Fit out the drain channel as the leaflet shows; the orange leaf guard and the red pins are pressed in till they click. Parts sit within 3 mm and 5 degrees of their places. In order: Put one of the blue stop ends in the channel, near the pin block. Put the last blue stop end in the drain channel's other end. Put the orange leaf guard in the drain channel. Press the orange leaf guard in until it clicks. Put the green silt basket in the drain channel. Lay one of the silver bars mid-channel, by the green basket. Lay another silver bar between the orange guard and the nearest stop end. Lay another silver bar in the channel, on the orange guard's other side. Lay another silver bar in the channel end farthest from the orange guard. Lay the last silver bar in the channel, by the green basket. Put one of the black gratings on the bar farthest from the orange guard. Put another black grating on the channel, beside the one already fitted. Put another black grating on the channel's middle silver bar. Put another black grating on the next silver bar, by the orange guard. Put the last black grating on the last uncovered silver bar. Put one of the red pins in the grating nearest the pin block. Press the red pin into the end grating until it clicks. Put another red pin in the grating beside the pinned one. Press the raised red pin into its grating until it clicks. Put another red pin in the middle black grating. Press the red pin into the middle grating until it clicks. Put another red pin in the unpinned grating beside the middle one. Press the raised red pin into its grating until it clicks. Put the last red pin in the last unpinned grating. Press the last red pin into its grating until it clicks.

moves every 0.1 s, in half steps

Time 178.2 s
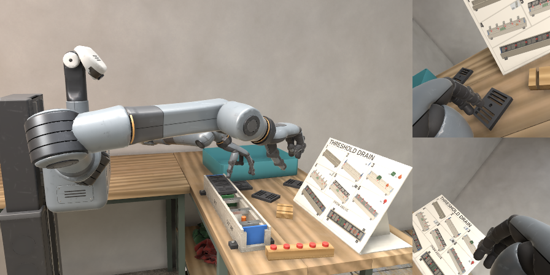C512 R553558458538587532568450554031t517523624i526571624m506570624r487540566e437531393 L539610584504600493412500452091t517507624i528400625m506399624r487459566e439578624

L611518542510456503500
L597532538509462502500
L579550531507470501500e562496430
L557562522506478500500
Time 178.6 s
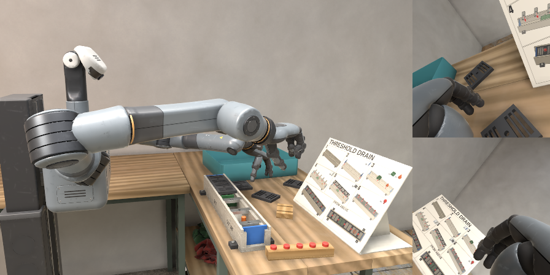C512 R553558458538587532568450554031t517523624i526571624m506570624r487540566e437531393 L560617593501600499430500429091t517507624i528400625m506399624r487459566e456577607

L535568514506486500500
L516562509
L505546504501498498500
L502528501
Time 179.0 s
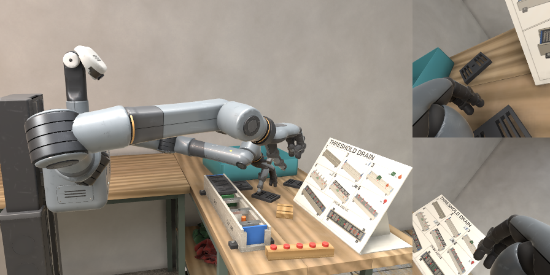C512 R553558458538587532568450554031t517523624i526571624m506570624r487540566e437531393 L565629595501600501434501424091t517507624i528400625m506399624r487459566e459581600

hold
hold
hold
hold
L499504502
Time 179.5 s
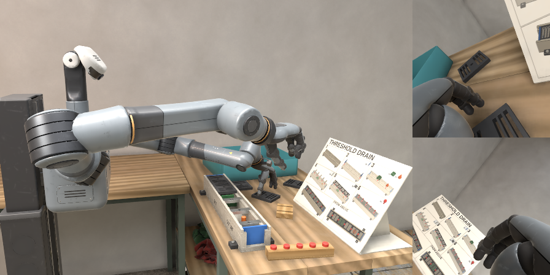C512 R553558458538587532568450554031t517523624i526571624m506570624r487540566e437531393 L565630595501600501435502424091t517507624i528400625m506399624r487459566e459582600

L500508500
L500510500
L500510500
L500510500
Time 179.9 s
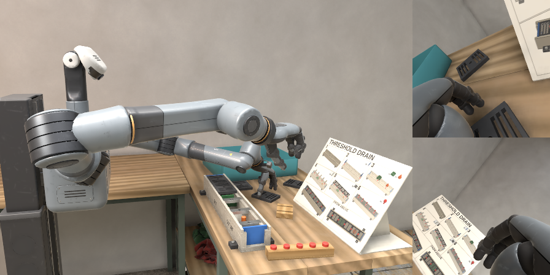C512 R553558458538587532568450554031t517523624i526571624m506570624r487540566e437531393 L565632595501600501435502424091t517507624i528400625m506399624r487459566e459582599

L500510500
L500510500
L500508500
L498508499
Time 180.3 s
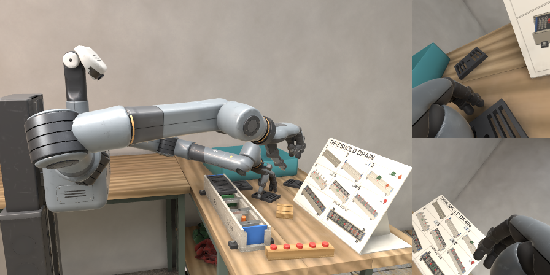C512 R553558458538587532568450554031t517523624i526571624m506570624r487540566e437531393 L565635595501600501435502424091t517507624i528400625m506399624r487459566e459583599

L498510499
L500510500
L500508500
L500510500
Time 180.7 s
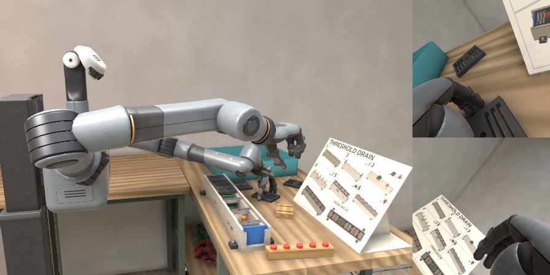C512 R553558458538587532568450554031t517523624i526571624m506570624r487540566e437531393 L565637595501600501435502424091t517507624i528400625m506399624r487459566e459584598

L500510500
L500500500
hold
hold
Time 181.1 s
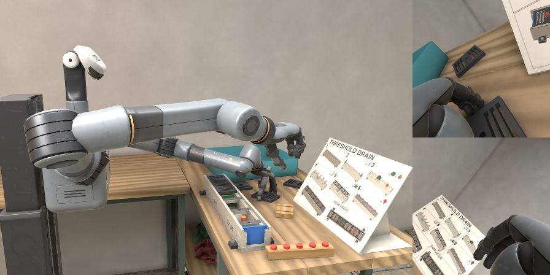C512 R553558458538587532568450554031t517523624i526571624m506570624r487540566e437531393 L565637595501600501435502424092t517507624i528400625m506399624r487459566e459584598

hold
hold
hold
Lt500499500
L500502500t500497500i500502500m500503500
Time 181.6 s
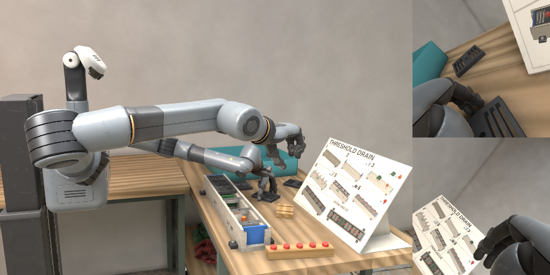C512 R553558458538587532568450554031t517523624i526571624m506570624r487540566e437531393 L565637595501600501435502424091t517507623i528400625m506399624r487459566e459584598

L500504500t500494500i500504500m500506500
Li500504500
Lt500494500i500504499m500506500
Lt500493500i500504499m500506500
